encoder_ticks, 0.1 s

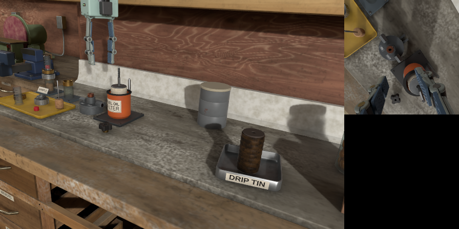R joints -30 51 20 56 -16 76 -48, 525 406 192, 0 -1 -100, 100 8 0, 53. Torso joints 411. Base. Camera 197 -452 342, 55 76 -35, 82 -57 6
1707,2624,2277,2687,1865,2912,1507,53,411,0,0,2048

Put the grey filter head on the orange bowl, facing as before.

1684,2651,2293,2704,1841,2868,1449,53,411,0,0,2048
